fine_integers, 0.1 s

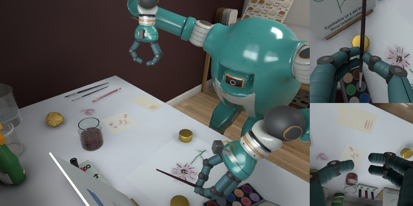R 464 -222 211, 12 5 -99, -42 91 0, 22, tips 0 -20 130, 12 19 130, -12 19 131. L 658 221 87, 47 -36 -80, -60 -80 1, 1, tips 0 10 145, 12 -9 147, -12 -9 146. Base. Camera 966 380 536, -57 -62 -54, -74 67 1
46399,-22240,21071,-6411,29424,366,2213,0,-2028,12961,1151,1895,13032,-1152,1894,13078,65821,22130,8676,26562,-8913,8747,139,0,981,14491,1151,-880,14652,-1151,-857,14620,0,0,0

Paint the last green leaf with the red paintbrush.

46413,-22277,21062,-6409,29418,376,2240,0,-2020,12963,1151,1906,13024,-1151,1905,13071,63147,17851,8940,26600,-8923,8691,0,0,-392,13873,1151,277,14142,-1152,314,14068,1,-17,-1
